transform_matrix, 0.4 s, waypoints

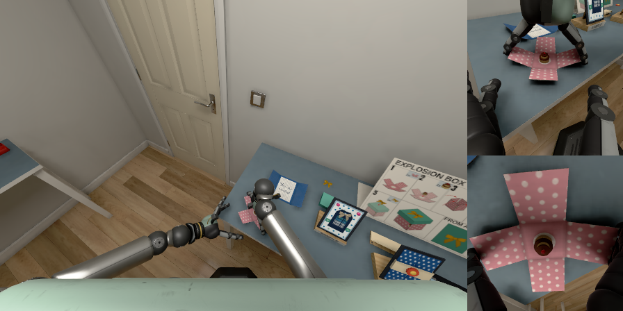R 428 -113 12, 0 0 -100, -92 -39 0, 126, tips 0 -99 129, 23 97 132, 0 97 132, -23 97 132. L 376 4 49, 38 -84 -39, -92 -39 -4, 126, tips 0 76 145, 23 -103 129, 0 -74 147, -23 -102 129. Base. Head 0 50. Camera 130 1 797, 64 0 -77, 0 -100 0
right matrix: 0.387 -0.922 0.002 0.428 -0.922 -0.387 -0.001 -0.113 0.002 -0.001 -1.000 0.012; gripper: 0.126; thumb: 0.000 -0.099 0.129; index: 0.023 0.097 0.132; middle: 0.000 0.097 0.132; ring: -0.023 0.097 0.132
left matrix: 0.116 -0.919 0.376 0.376 -0.378 -0.391 -0.839 0.004 0.919 -0.044 -0.393 0.049; gripper: 0.126; thumb: 0.000 0.076 0.145; index: 0.023 -0.103 0.129; middle: 0.000 -0.074 0.147; ring: -0.023 -0.102 0.129
base: 0.000 0.000 0.000
head: 0.002 0.874

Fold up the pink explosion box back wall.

right matrix: 0.387 -0.922 0.002 0.429 -0.922 -0.387 -0.001 -0.113 0.002 -0.001 -1.000 0.018; thumb: 0.000 -0.087 0.137; index: 0.023 0.093 0.135; middle: 0.000 0.093 0.135; ring: -0.023 0.093 0.135
left index: 0.023 -0.102 0.129
